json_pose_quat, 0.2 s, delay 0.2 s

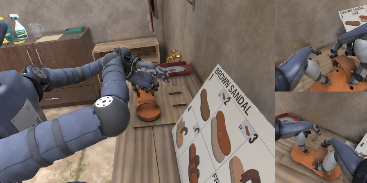R 521 222 92, 6 34 -94, 99 -11 3, 61, tips 15 9 124, 24 85 125, 6 85 125, -10 43 55, -22 42 50. L 580 268 85, 17 -51 -84, -91 24 -33, 96, tips 15 11 123, 23 -100 126, 6 -105 125, -10 -40 66, -22 -40 59. Camera 441 -524 518, 5 87 -50, 98 -13 -12
{"right": {"position": [0.521, 0.222, 0.092], "rotation": [0.107, -0.732, -0.658, -0.138], "gripper": 0.061, "thumb": [0.015, 0.009, 0.124], "index": [0.024, 0.085, 0.125], "middle": [0.006, 0.085, 0.125], "ring": [-0.010, 0.043, 0.055], "little": [-0.022, 0.042, 0.050]}, "left": {"position": [0.580, 0.268, 0.085], "rotation": [0.082, 0.556, -0.782, 0.270], "gripper": 0.096, "thumb": [0.015, 0.011, 0.123], "index": [0.023, -0.100, 0.126], "middle": [0.006, -0.105, 0.125], "ring": [-0.010, -0.040, 0.066], "little": [-0.022, -0.040, 0.059]}}

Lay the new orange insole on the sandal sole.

{"right": {"position": [0.521, 0.222, 0.076], "rotation": [0.111, -0.733, -0.657, -0.140], "gripper": 0.046, "thumb": [0.019, 0.047, 0.116], "index": [0.023, 0.065, 0.123], "middle": [0.006, 0.067, 0.121], "ring": [-0.010, 0.044, 0.055]}, "left": {"position": [0.580, 0.268, 0.086], "rotation": [0.081, 0.555, -0.782, 0.272], "index": [0.024, -0.104, 0.125], "little": [-0.021, -0.039, 0.060]}}
